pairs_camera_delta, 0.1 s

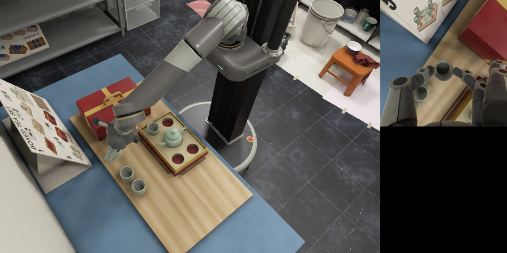R -282 79 1141, -36 44 82, 30 -78 54, 43, tips 0 -34 176, 30 110 169, 0 32 177, -30 109 169. Camera 1909, 8 -58 -81

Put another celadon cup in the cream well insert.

position x=+34 y=-34 z=+1 rotation rx=+0.2 ry=+0.1 rz=+0.0 grip=-15 thumb thumb_x=+0 thumb_y=+16 thumb_z=-4 index index_x=+0 index_y=-6 index_z=+3 middle middle_x=+0 middle_y=-24 middle_z=-7 ring ring_x=+0 ring_y=-8 ring_z=+5
